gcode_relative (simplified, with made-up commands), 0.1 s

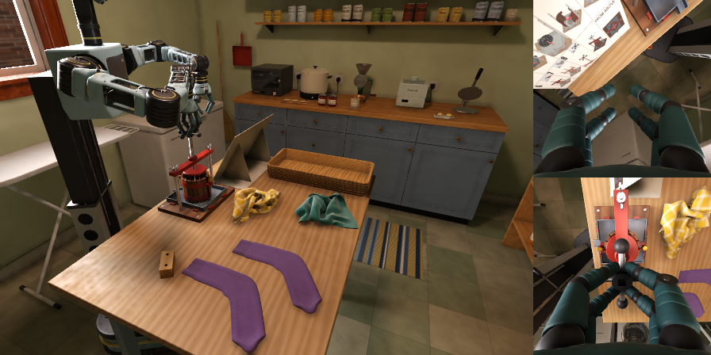R 345 -28 330, 0 0 -100, 84 -54 0, 4, tips 19 -10 131, 19 10 131, -19 10 131, -19 -10 131. L 389 285 330, 0 0 -100, -96 -29 0, 17, tips 19 17 131, 19 -17 131, -19 -17 131, -19 17 131. Base. Camera 500 -1208 725, 12 88 -47, 99 -14 0

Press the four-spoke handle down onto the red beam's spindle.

T1 G91 G1 X0.0 Y0.0 Z0.0 A0.0 B0.0 C0.0 S0.0
T2 G91 G1 X0.0 Y0.0 Z0.0 A0.0 B0.0 C0.0 S17.7
